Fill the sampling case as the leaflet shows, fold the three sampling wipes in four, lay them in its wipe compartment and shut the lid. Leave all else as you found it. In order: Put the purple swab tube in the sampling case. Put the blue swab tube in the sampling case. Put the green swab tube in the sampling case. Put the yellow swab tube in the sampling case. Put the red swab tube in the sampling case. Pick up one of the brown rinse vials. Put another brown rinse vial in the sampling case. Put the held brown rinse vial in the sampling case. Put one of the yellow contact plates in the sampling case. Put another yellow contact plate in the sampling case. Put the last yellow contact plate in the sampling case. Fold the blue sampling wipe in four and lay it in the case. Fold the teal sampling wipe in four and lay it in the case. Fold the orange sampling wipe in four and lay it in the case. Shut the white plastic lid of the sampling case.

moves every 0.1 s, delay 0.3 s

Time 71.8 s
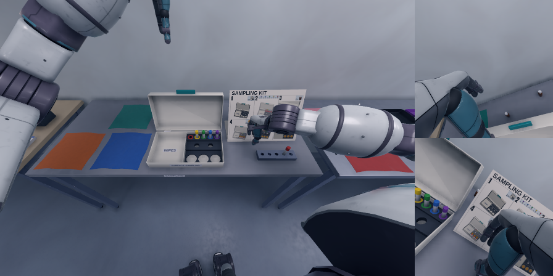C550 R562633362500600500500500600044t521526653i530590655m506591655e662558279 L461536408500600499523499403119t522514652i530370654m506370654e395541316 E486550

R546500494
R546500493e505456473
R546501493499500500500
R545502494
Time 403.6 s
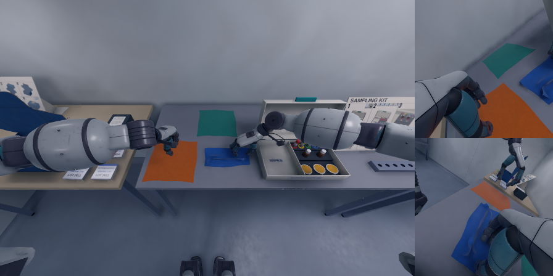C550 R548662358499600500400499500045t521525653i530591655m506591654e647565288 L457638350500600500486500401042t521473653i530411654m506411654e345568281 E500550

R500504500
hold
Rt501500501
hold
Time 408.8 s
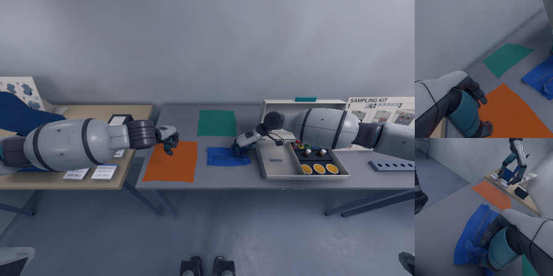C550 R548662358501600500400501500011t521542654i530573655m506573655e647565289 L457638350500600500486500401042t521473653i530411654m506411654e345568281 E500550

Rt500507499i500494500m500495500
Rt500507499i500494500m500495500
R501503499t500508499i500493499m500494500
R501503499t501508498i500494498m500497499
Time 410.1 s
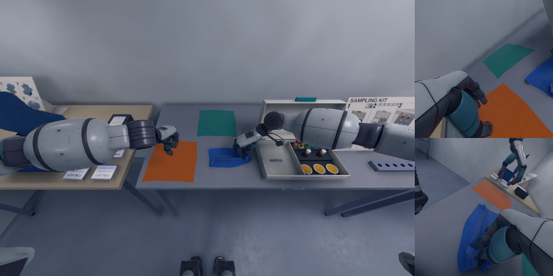C550 R548662358500600500400500500000t519551654i529567656m505564655e647565289 L457638350500600500486500401042t521473653i530411654m506411654e345568281 E500550

hold
hold
R500500500
hold
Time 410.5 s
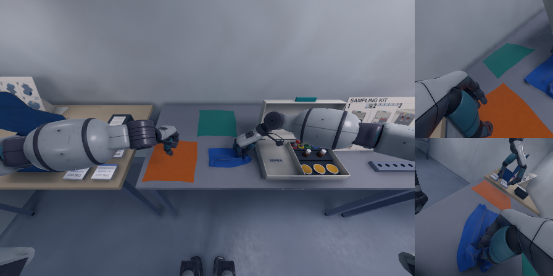C550 R548662358500600500400500500000t519551654i532565656m505565655e647565289 L457638350500600500486500401042t521473653i530411654m506411654e345568281 E500550

R500498500
R499494500
R499489500
R498488499
R498487499
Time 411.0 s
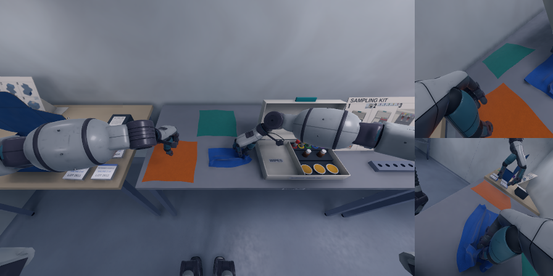C550 R548661358500600500400500500000t519551654i532565656m505565655e647564289 L457638349500600500486500401042t521473653i530411654m506411654e345568281 E500550

R498488500
R498490500
R498492500
R499494500
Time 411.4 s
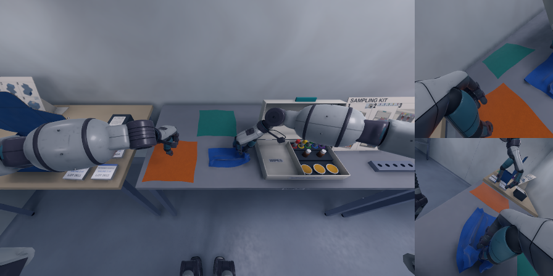C550 R547655358501600500400501500000t519551654i532565656m505565655e648562288 L457638350500600500486500401042t521473653i530411654m506411654e345568281 E500550

R500496500
hold
hold
hold
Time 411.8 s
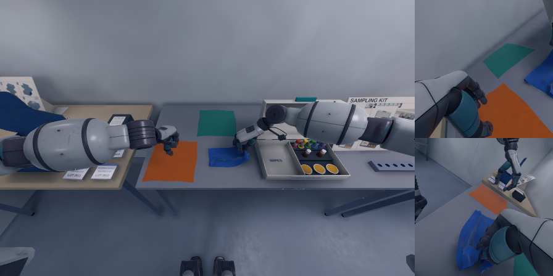C550 R547652358500600500400500500000t519551654i532565656m505565655e648561288 L457638350500600500486500401042t521473653i530411654m506411654e345568281 E500550

hold
R498497500
R497493500
R494486500e500492503
R492479499e500489503
R490474499e500489503
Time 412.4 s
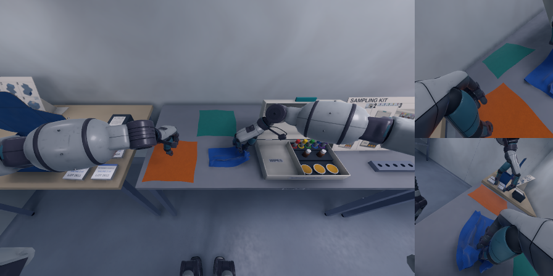C550 R546651358500600500400500500000t519551654i532565656m505565655e648561288 L457638350500600500486500401042t521473653i530411654m506411654e345568281 E500550

R489470500e499489503
R489470499e499489503
R490467499500501501500e500487502
R492468499499503500500
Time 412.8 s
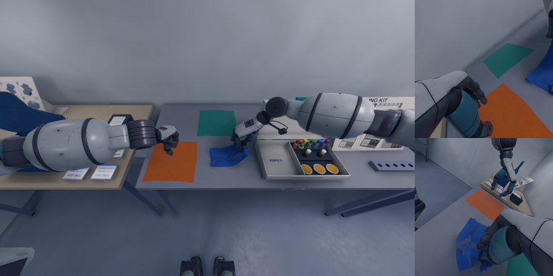C550 R542640358500600500400500500000t519551654i532565656m505565655e648556290 L457638350500600500486500401042t521473653i530411654m506411654e345568281 E500550

R494467499499504500500
R496466498500505500500
R499468497500507499500
R502467497500508499500e506483493
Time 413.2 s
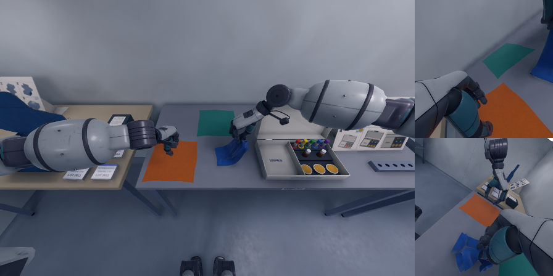C550 R538625357500600500400500504000t519551654i532565656m505565655e649551290 L457638350500600500486500401042t521473653i530411654m506411654e345568281 E500550

R503467496499508500500e507482491
R503466496499509500500
R504467496500509499500
R507469496500511498500
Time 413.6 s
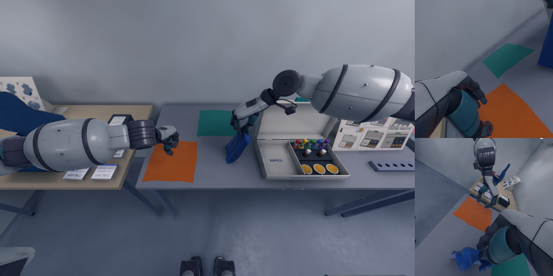C550 R538611356501600499401501515000t519551654i532565656m505565655e651544287 L457638350500600500486500401042t521473653i530411654m506411654e345568281 E500550

R509471496499512499500
R512476495499513499500
R515482495499513499500
R517487495499513499500
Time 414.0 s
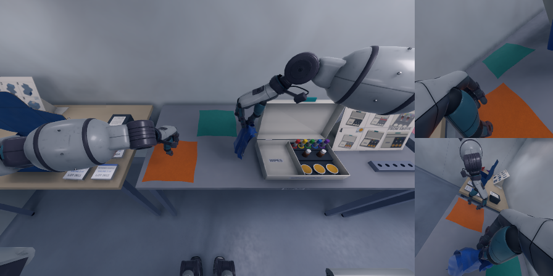C550 R541597354502600499405503531000t519551654i532565656m505565655e655538281 L457638350500600500486500401042t521473653i530411654m506411654e345568281 E500550

R518490496500514499500e510493480
R518494495500514499500e510494479
R519496495499513500500
R520499495499513500500
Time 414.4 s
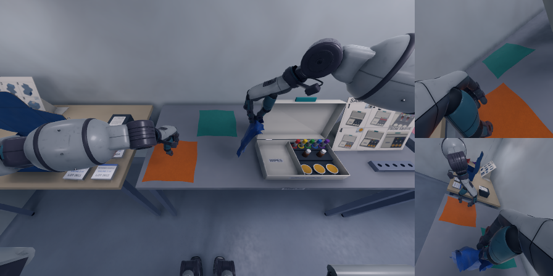C550 R548590352503600497413504550000t519551654i532565656m505565655e659536273 L457638350500600500486500401042t521473653i530411654m506411654e345568281 E500550

R521500495499513499500
R521499495499513499500
R520499495500514499500
R520500495500514499500
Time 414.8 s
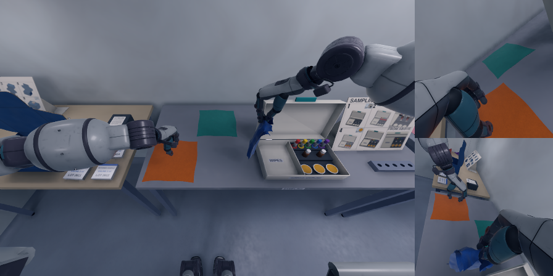C550 R557590349503600495425506566000t519551654i532565656m505565655e663536264 L457638350500600500486500401042t521473653i530411654m506411654e345568281 E500550

R520500495499513499500
R520500495499513499500
R520500496500514499500
R521500495499514499500
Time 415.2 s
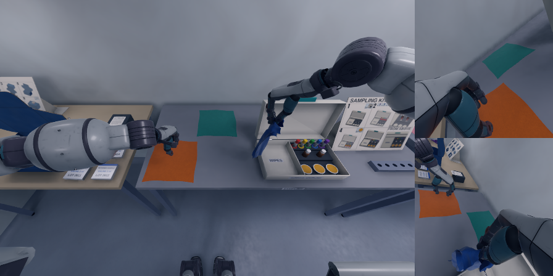C550 R566589347503600493441507580000t519551654i532565656m505565655e666537255 L457638350500600500486500401042t521473653i530411654m506411654e345568281 E500550

R520500495499513499500
R521500495499513499500
R520500495500513499500
R520500495500514499500
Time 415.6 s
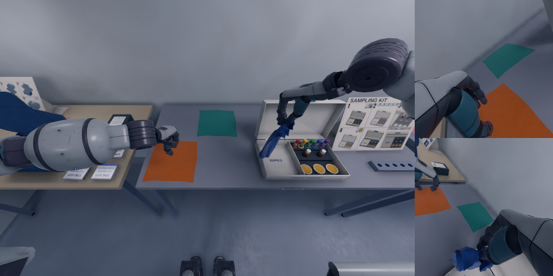C550 R575589345502600492459508591000t519551654i532565656m505565655e668538247 L457638350500600500486500401042t521473653i530411654m506411654e345568281 E500550

R520500495499514499500
R521500495499513499500
R520500495499513499500
R519500496499512499500
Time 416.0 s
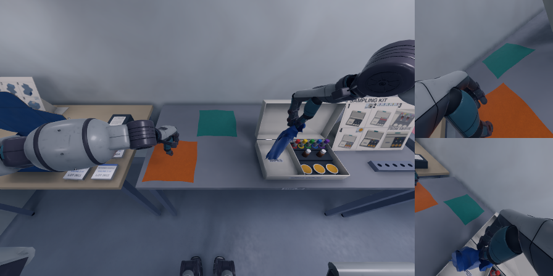C550 R584589342501600491478509597000t519551654i532565656m505565655e670539239 L457638350500600500486500401042t521473653i530411654m506411654e345568281 E500550

R515500497499510499500
R510500498500507499500
R506500498500504499500
hold
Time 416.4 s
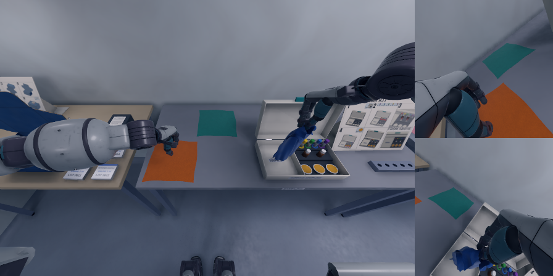C550 R592589340499599489496511599000t519551654i532565656m505565655e670539234 L457638350500600500486500401042t521473653i530411654m506411654e345568281 E500550

hold
hold
hold
hold
hold
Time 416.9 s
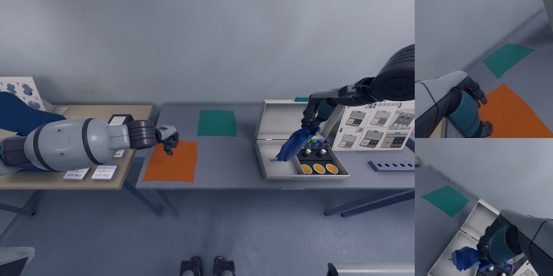C550 R594589340500599489500511599000t519551654i532565656m505565655e671539233 L457638350500600500486500401042t521473653i530411654m506411654e345568281 E500550

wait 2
R498500501500499500500
R495500501500497500500
R491500501500494500500
R487500501500492500500
R482500501501490501500
R479499502501488501500
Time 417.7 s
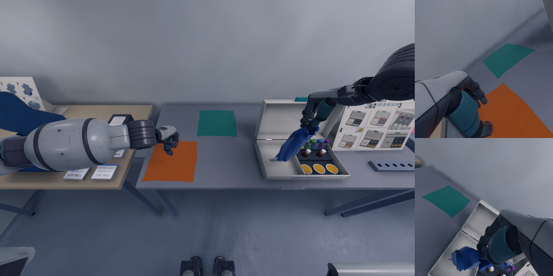C550 R592589340500599489496511599000t519551654i532565656m505565655e670539235 L457638350500600500486500401042t521473653i530411654m506411654e345568281 E500550

R479499502501487501500
R478499502501486501500
R478500502500486501500e498495514
R478500502500487501500
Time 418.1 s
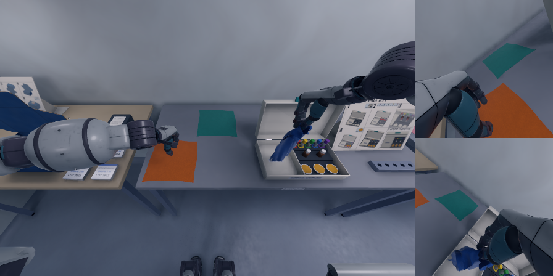C550 R584589341502600491480510598000t519551654i532565656m505565655e670539240 L457638350500600500486500401042t521473653i530411654m506411654e345568281 E500550

R479499503501487501500
R478499502501487501500
R479499502501487501500
R479499502501486501500
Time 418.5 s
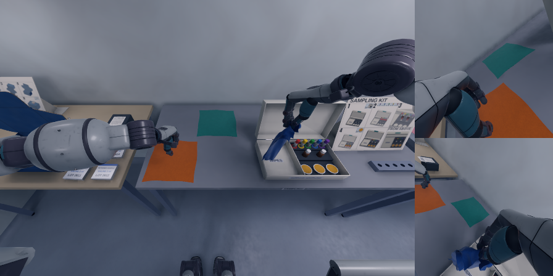C550 R575589342503600492460509591000t519551654i532565656m505565655e668537246 L457638350500600500486500401042t521473653i530411654m506411654e345568281 E500550

R479500502500487501500
R478500502500487501500
R477500502501487500500
R476500502501486500500e493495521
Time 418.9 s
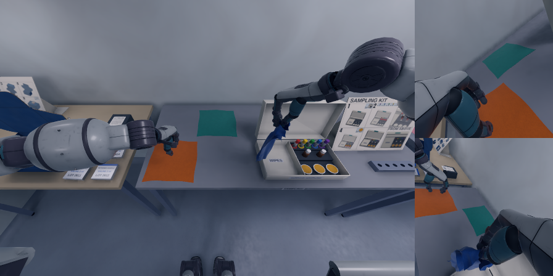C550 R565588343504600494442507581000t519551654i532565656m505565655e666536254 L457638350500600500486500401042t521473653i530411654m506411654e345568281 E500550

R474500502501486501500e492494522
R474501502500487501500
R472503501500487501500
R470502501501487501500
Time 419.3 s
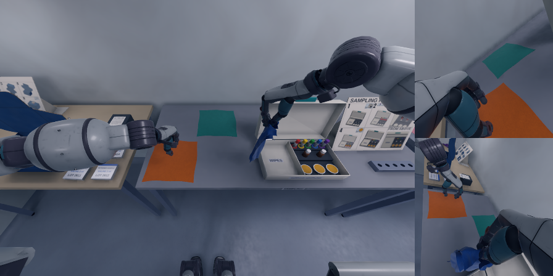C550 R555588344505600496427506568000t519551654i532565656m505565655e663535263 L457638350500600500486500401042t521473653i530411654m506411654e345568281 E500550

R470503501501488501500
R470504501500488502500
R470505501500489502500e484498527
R469505500500490501500
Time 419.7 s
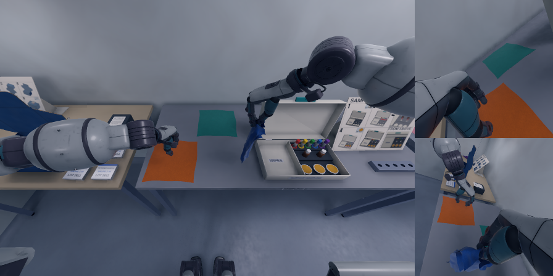C550 R542589345504600498415505552000t519551654i532565656m505565655e658534275 L457638350500600500486500401042t521473653i530411654m506411654e345568281 E500550

R469505501500490501500
R469505501500490501500
R470505500500490501500
R470505500501490502500e481501524
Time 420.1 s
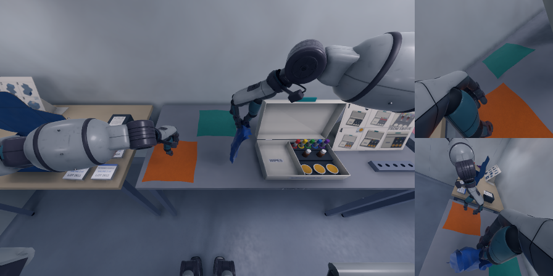C550 R529591345503600498407504537000t519551654i532565656m505565655e651534287 L457638350500600500486500401042t521473653i530411654m506411654e345568281 E500550

R470505501501490502500
R470505500500490501500
R469505500500490501500
R469506501501490501500
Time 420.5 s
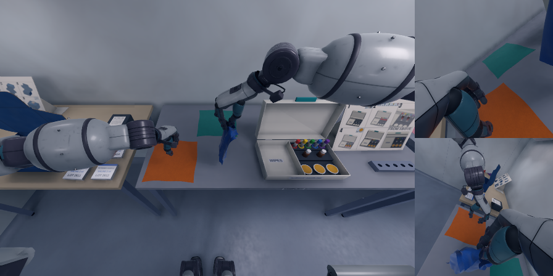C550 R515594346502600499403502523000t519551654i532565656m505565655e642535299 L457638350500600500486500401042t521473653i530411654m506411654e345568281 E500550

R471509501501491501500e477504522
R475514501500492501500e478506520
R483520503500494501500e485511513
R492526505e492515507
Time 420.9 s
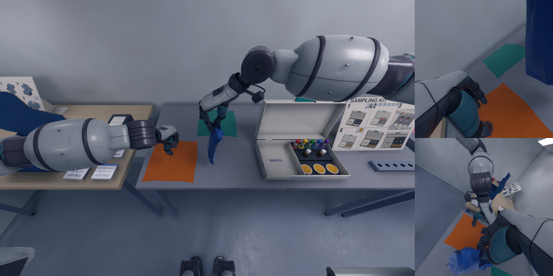C550 R502596346501600500400501508000t519551654i532565656m505565655e632537310 L457638350500600500486500401042t521473653i530411654m506411654e345568281 E500550

R503525510e499513501
R511523514
R516517517
R519517517
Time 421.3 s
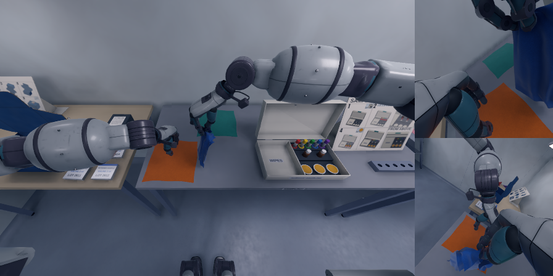C550 R496606348500600500400500501000t519552653i532565656m505565655e627543314 L457638350500600500486500401042t521473653i530411654m506411654e345568281 E500550

R521518512
R522520506
R522521503e512507488
R523521502
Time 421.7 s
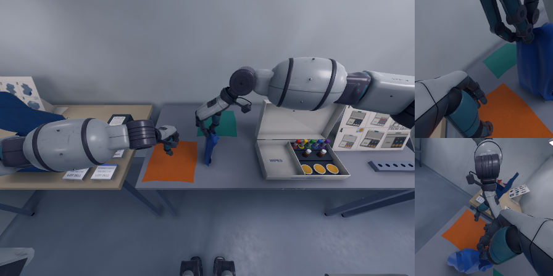C550 R503614355500600500400500501000t519551653i532565656m505565655e631548310 L457638349500600500486500401042t521473653i530411654m506411654e345568281 E500550

R523521502
R523522501
R519519501
R516514501
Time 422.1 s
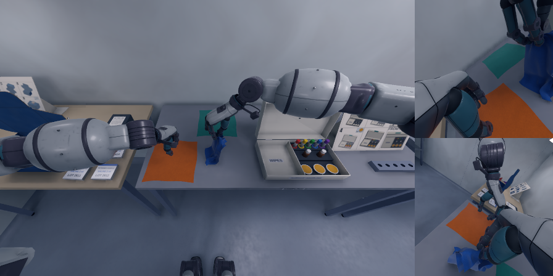C550 R513623356500600500400500501000t519551653i532565656m505565655e636552305 L457638350500600500486500401042t521473653i530411654m506411654e345568281 E500550

R511510500
R507506501
hold
hold
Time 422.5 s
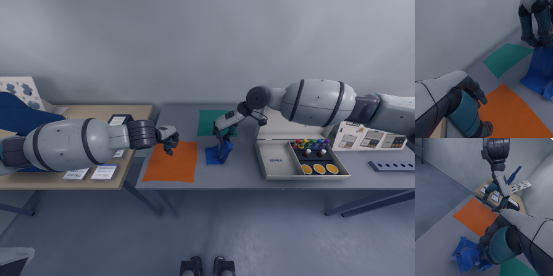C550 R521631357500600500400500501000t519551653i532565656m505565655e640555300 L457638349500600500486500401042t521473653i530411654m506411654e345568281 E500550

hold
hold
hold
hold
hold
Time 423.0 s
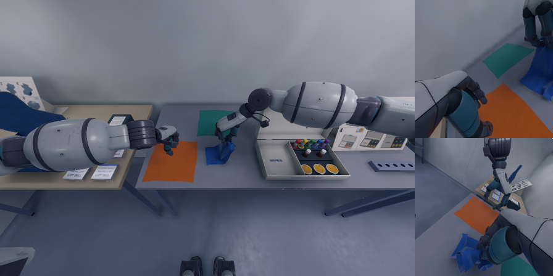C550 R522632357500600500400500501000t519551653i532565656m505565655e640555300 L457638350500600500486500401042t521473653i530411654m506411654e345568281 E500550

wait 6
R502502500
R504503500
R507505500e503499497
R509506500e504499496
R512508500500499500500e505502494
R514510500e506503492
R514510500
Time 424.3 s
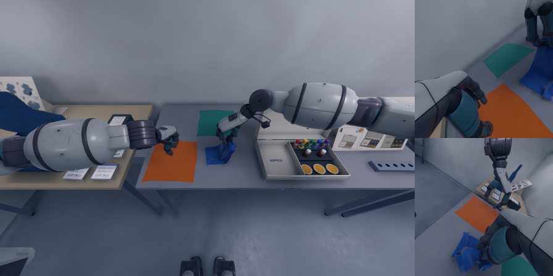C550 R524633357500600500400500501000t519551653i532565656m505565655e641555299 L457638349500600500486500401042t521473653i530411654m506411654e345568281 E500550

R514510500
R514510500
R515510500
R515510501
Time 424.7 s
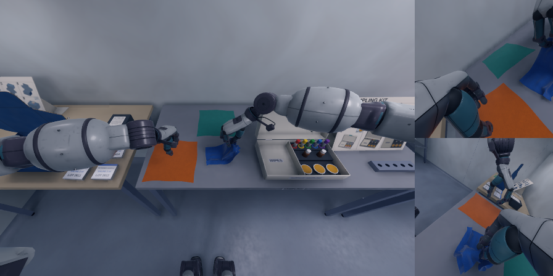C550 R530638357500600500400500500000t519551653i532565656m505565655e644557295 L457638350500600500486500401042t521473653i530411654m506411654e345568281 E500550

R514510501
R514510500
R515511500
R515511500
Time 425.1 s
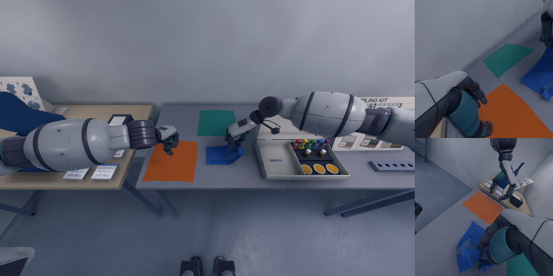C550 R536642357500600500400500500000t519551653i532565656m505565655e646559292 L457638350500600500486500401042t521473653i530411654m506411654e345568281 E500550

R514510500e504500495
R513511500
R511513501
R505515501
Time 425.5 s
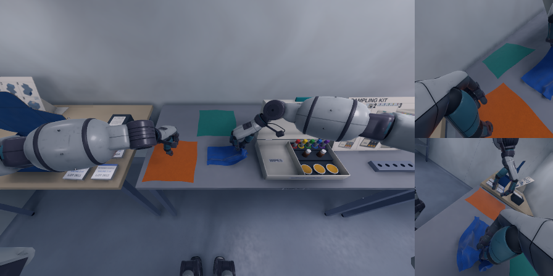C550 R543647357500600500400500500000t519551653i532565656m505565655e648560289 L457638350500600500486500401042t521473653i530411654m506411654e345568281 E500550

R500516500
R496516500
R494516500
R493515500
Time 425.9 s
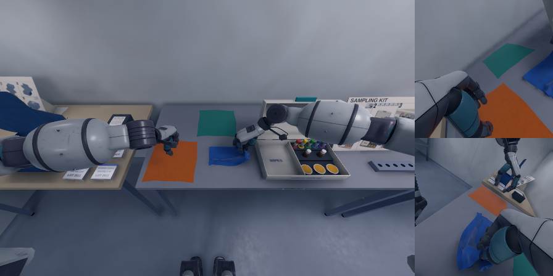C550 R546653357500600500400500500000t519551653i532565656m505565655e648562288 L457638349500600500486500401042t521473653i530411654m506411654e345568281 E500550

R494511500
R496508500
R497505500e497499503
hold
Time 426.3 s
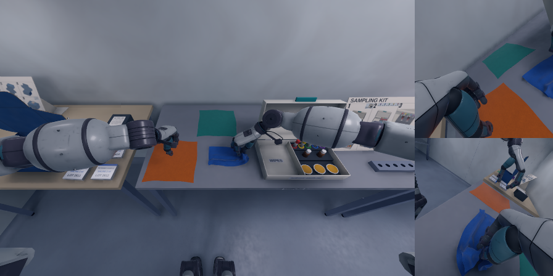C550 R544659357500600500400500500000t519551653i532565656m505565655e646566290 L457638349500600500486500401042t521473653i530411654m506411654e345568281 E500550

hold
R500502499
hold
hold
